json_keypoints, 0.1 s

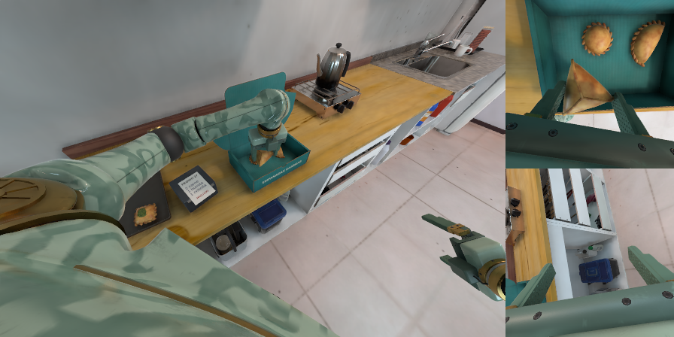R 453 -318 107, 71 19 -68, -38 -70 -61, 110. L 507 199 119, 11 10 -99, 73 -69 2, 70. Base. Head 28 50. Camera 109 36 551, 57 30 -77, 47 -88 0
{"right": {"points": [367.8, -341.3, 187.9, 478.1, -272.6, 146.3, 428.1, -363.1, 67.4]}, "left": {"points": [493.3, 187.5, 238.1, 539.7, 168.1, 120.2, 474.2, 229.9, 118.6]}, "base": [0.0, 0.0, 0.000], "head": [0.489, 0.872]}

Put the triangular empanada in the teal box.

{"right": {"points": [367.5, -341.0, 187.9, 477.9, -272.4, 146.3, 427.9, -362.9, 67.5]}, "left": {"points": [492.7, 189.2, 213.7, 538.4, 170.5, 95.8, 474.3, 230.8, 94.2]}, "base": [0.1, 0.0, 0.000]}
